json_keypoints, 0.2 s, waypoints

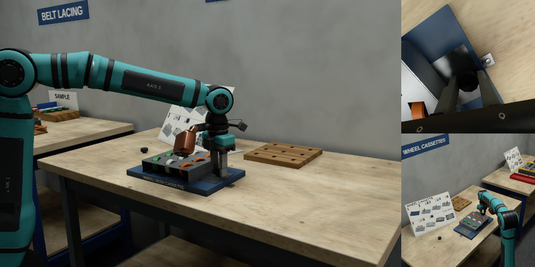R 660 -167 43, 0 0 -100, 8 -100 0, 31. Camera 89 -1094 420, 47 85 -23, 87 -49 -4
{"arm": {"points": [660.1, -166.8, 163.3, 658.2, -141.6, 43.3, 662.5, -192.4, 43.4]}}

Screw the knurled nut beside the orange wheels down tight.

{"arm": {"points": [660.2, -167.4, 163.0, 659.0, -134.6, 43.0, 661.7, -200.6, 43.1]}}
